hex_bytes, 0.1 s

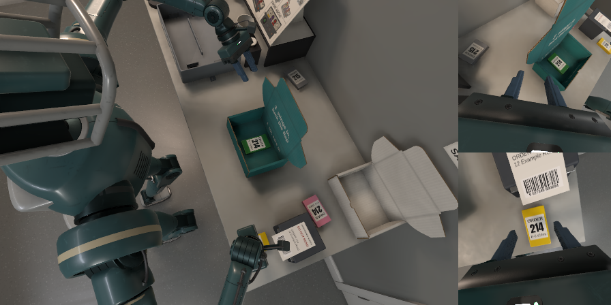R 138 815 5, 28 96 8, 32 -1 -95, 75. L 115 698 545, 54 72 -44, -60 -3 -80, 44. Base. Camera 1682, 6 94 35, 100 -7 0

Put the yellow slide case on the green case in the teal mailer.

80080080080080080051284E7A77A66FC85F9019AB800800800
